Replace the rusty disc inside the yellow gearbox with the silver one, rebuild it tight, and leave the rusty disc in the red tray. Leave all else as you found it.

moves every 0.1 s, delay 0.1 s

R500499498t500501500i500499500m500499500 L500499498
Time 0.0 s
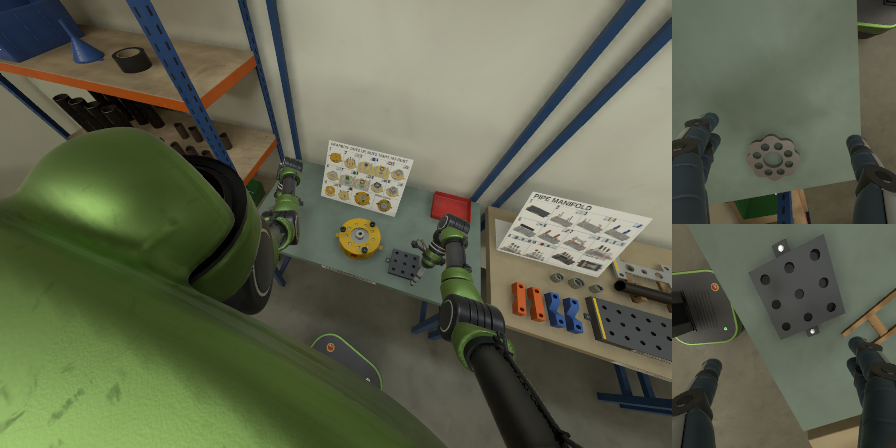C558 R588714332500600500562500579126t500425646i512574647m488574647e572631268 L447714403500600500438500421126t500575645i512426647m488426647e462637332 E538557

R501499497502504498500t500509500i500491500m500491500 L500499493501502499500
R503499495505511496500t500512500i500488500m500488500 L499499485503505498500
R507499491504523496500t500511500i500489500m500489500 L497499470502511498500
R512499488502535499500t500510499i500490499m500490499 L496499455501518499500
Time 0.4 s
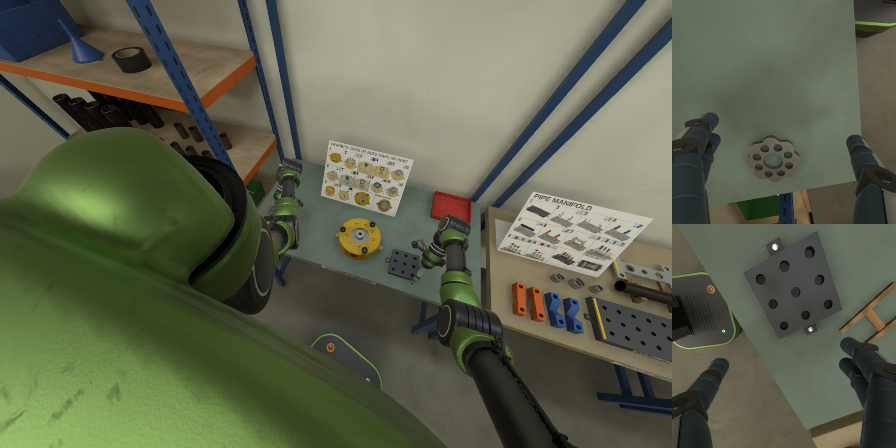C558 R588714332503600502567497575112t500435646i512564647m488564647e572633265 L447715400501600501436502423126t500575645i512426647m488426647e462639329 E538557

R516498485499546503500t500511500i500489500m500489500 L495500441499524501500
R519499484498553505500t500511500i500489500m500489500 L495500433499527502500
R520499483499557505500t500512500i500488500m500488500 L495501429499529503500
R521499483500559503500t500511500i500489500m500489500 L494501428499530502500
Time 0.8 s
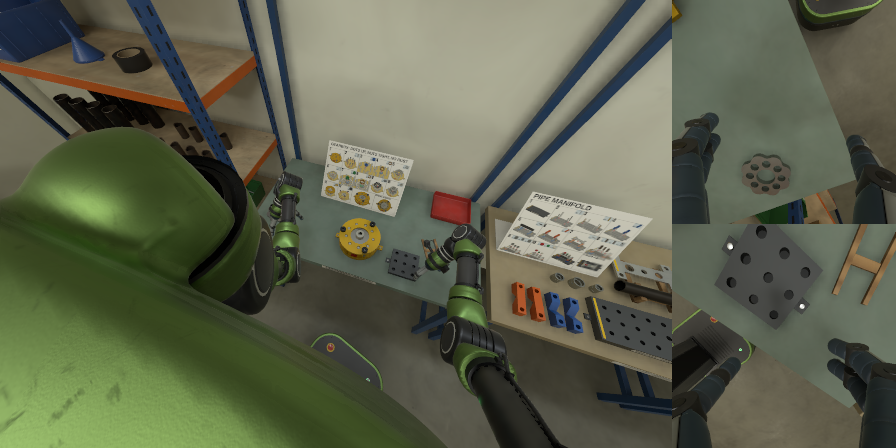C558 R594714328502600501594498533087t500447646i512551647m488551647e574639257 L445715383501600501419502442126t500575645i512426647m488426647e463651310 E538557

R520499482500560501500t500511500i500489500m500489500 L494501429499530501500
R519499482500560501500t500511500i500488500m500488500 L493500431499528501500
R519499482500560501500t500512500i500488500m500488500 L494500440500524501500
R519499482501560500500t500512500i500488500m500488500 L496500453500519500500
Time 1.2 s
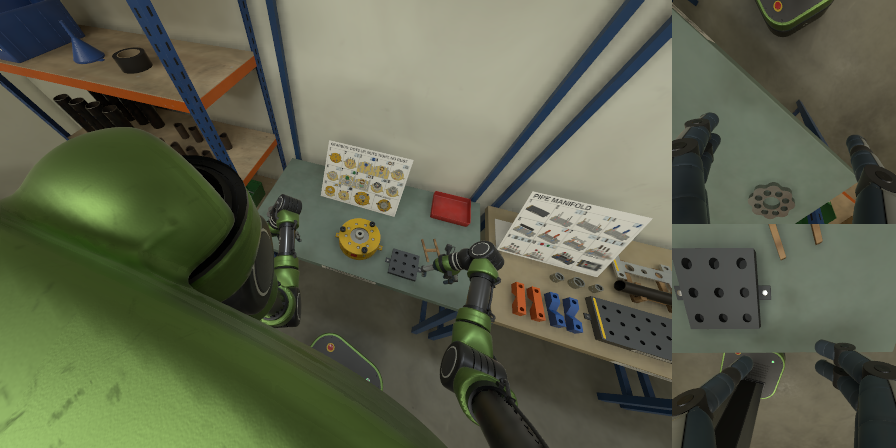C557 R600714323500600500595500467060t500461646i512538647m488538647e574647245 L443715361500600500404500471126t500575645i512426647m488426647e464657283 E538557

R520499483501559500500t500505500i500497500m500497500 L498500470500512500500
R520499483501559500500t500512497i500490498m500490498 L499500484500507500500
R520499483500559500500t500504500i500495500m500495500
R519500483500560500500t500512497i500490498m500490498
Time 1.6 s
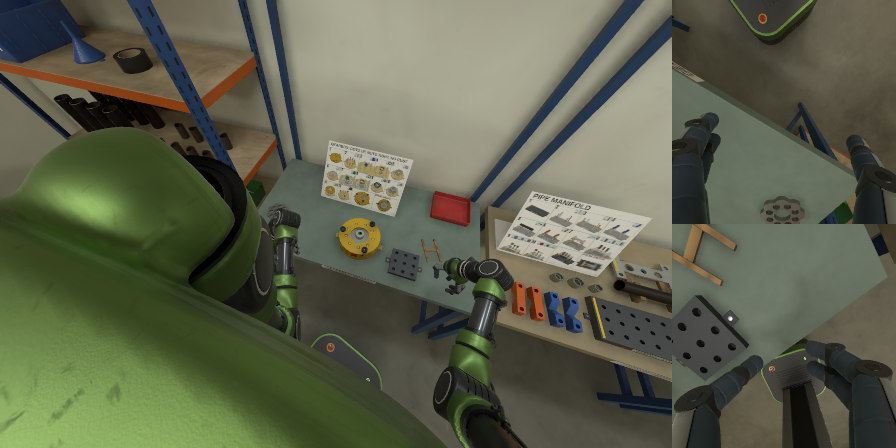C557 R607714318500600500547500412036t500474644i512527646m488527646e568653231 L442715352500600500401500485126t500575645i512426647m488426647e465657268 E538557

R519499484500558499500t500524490i500480494m500480494
R518499484501556499500t500507499i500495499m500495499
R515499487501548499500t500492503i500505502m500505502
R512499490501537499500t500484506
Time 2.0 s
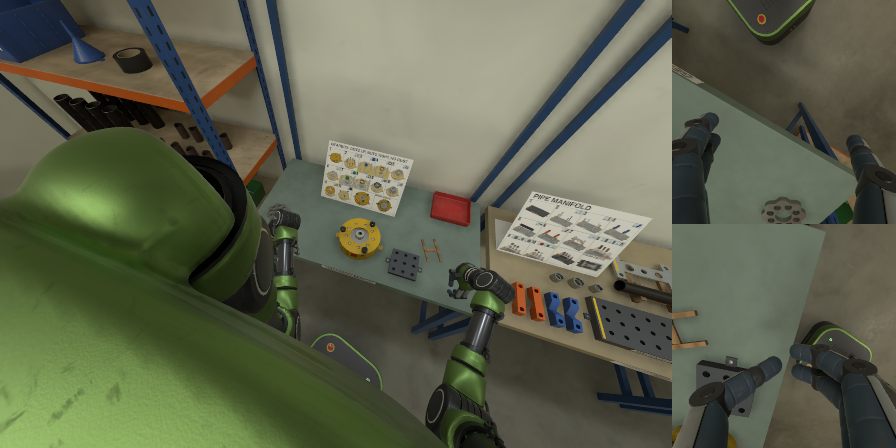C557 R614714312499600500486500401017t500484642i512518645m488518645e563655223 L442715352500600500401500485126t500575645i512426647m488426647e465657268 E538557

R507499493501524499500
R504499496500513499500
hold
R500500499i500501500m500501500
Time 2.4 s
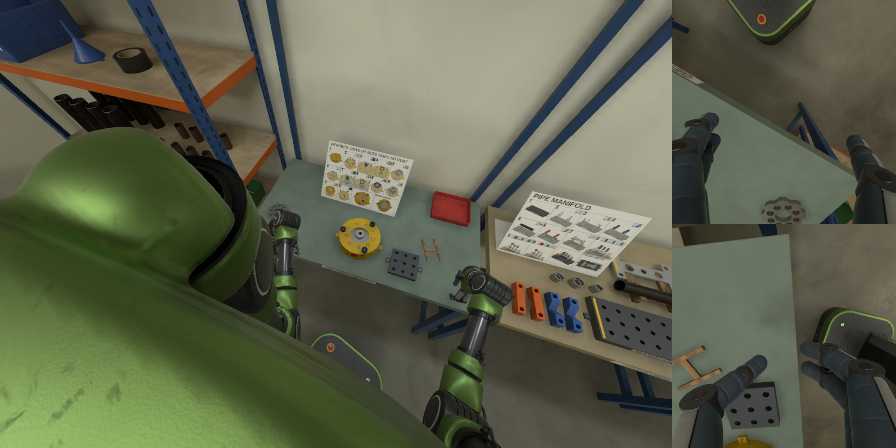C557 R616714311500600500465500406034t500474645i512525647m488525647e562656222 L442715352500600500401500485126t500575645i512426647m488426647e465657268 E538557

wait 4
R500499498
R499499497 L499499498
hold
hold
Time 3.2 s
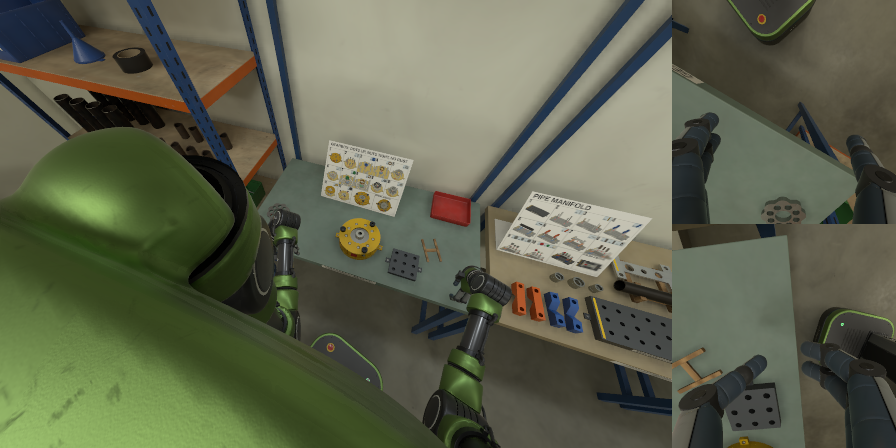C557 R615714311500600500465500406035t500474645i512525647m488525647e562656222 L442715352500600500401500485126t500575645i512426647m488426647e465657268 E538557

hold
hold
R492500502500498500500 L505500495500501500500t500495500i500505500m500505500
R484501505500496500500 L511502490500503500500t500488500i500512500m500512500
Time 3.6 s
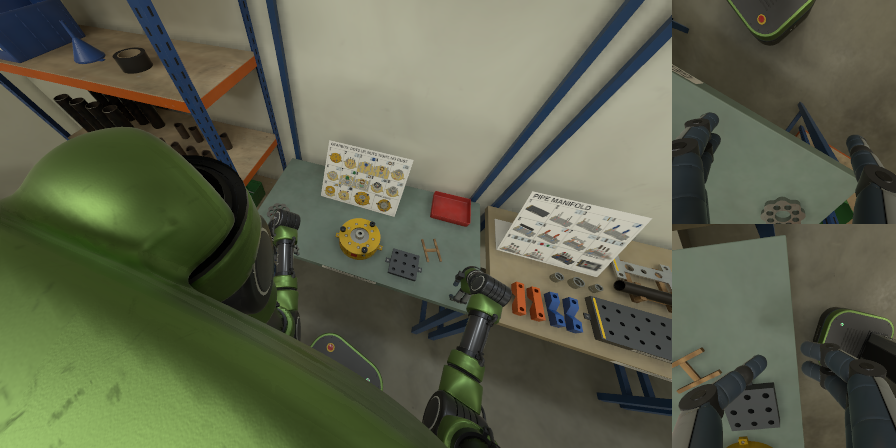C557 R615714311500600500465500406035t500474645i512525647m488525647e562656222 L442715351500600500401500485126t500574646i512427647m488427647e465657267 E538557

R477502508500494500500 L521504481500507500500t500488500i500512500m500512500
R476502508501494500500 L529506474500510500500t500489500i500511500m500511500
R483502505 L535506469500512500500t500489500i500511500m500511500
R490501502 L537507468500512500500t500489500i500511500m500511500
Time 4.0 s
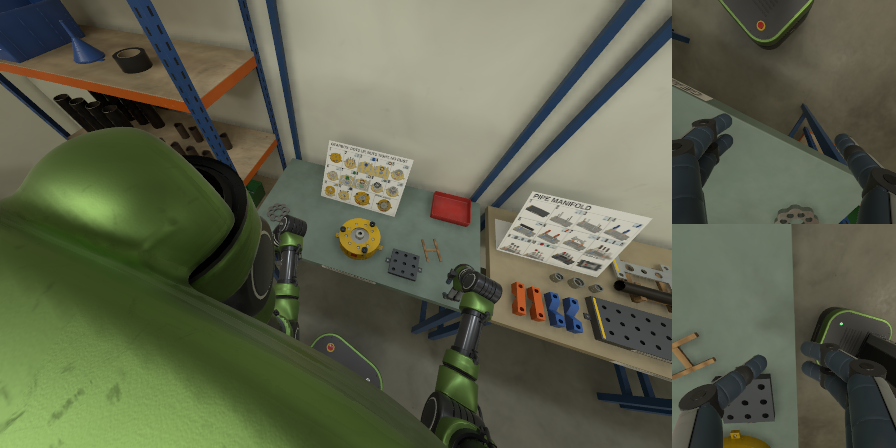C557 R609715313500600500471500404035t500474645i512525647m488525647e560656221 L449717346500600500400500493104t500561646i512440647m488440647e465657262 E538557

L531506472500511500500t500489500i500511500m500511500
L524505479500508499500t500489500i500511500m500511500
L514503488500505499500t500489500i500511500m500511500
L506501494t500489500i500511500m500511500
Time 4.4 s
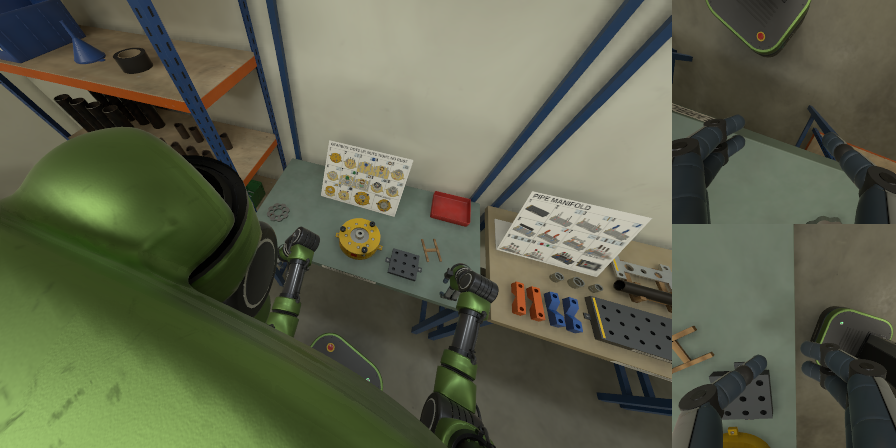C557 R607715314500600501472501404035t500474645i512525647m488525647e560656221 L459719338499600500400499504077t500548646i512454647m488454647e461655253 E538557

Lt500489500i500512500m500512500
Lt500488500i500512500m500512500
R500499499 Lt500488500i500512500m500512500
Lt500495499i500504499m500504499
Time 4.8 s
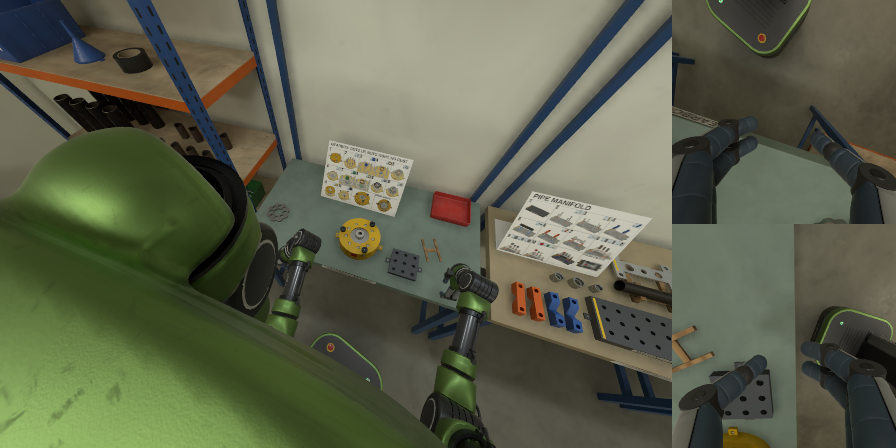C557 R607715314500600501472501404035t500474645i512525647m488525647e560656221 L460719337500600500400500506046t500532646i512469647m488469647e460655251 E538557

Lt500481494i500515496m500515496
Lt500495499i500504499m500504499
L500500499t500482495i500514497m500514497
R500500499e501494502 Lt500506503i500497502m500497502e500495501
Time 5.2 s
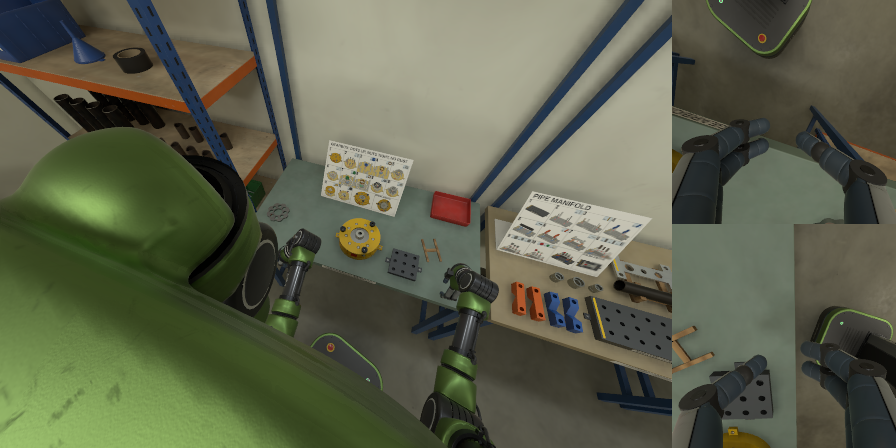C557 R607715314500600501472501404035t500474645i512525647m488525647e560656221 L460719337500600500400500506025t500520643i512478645m488478645e460655251 E538557

Re501489502 Le500490502
Re501483502 Lt500510503e500484502
R499500499e501481502 Le500482503
R499499499e501481502 Le500482503
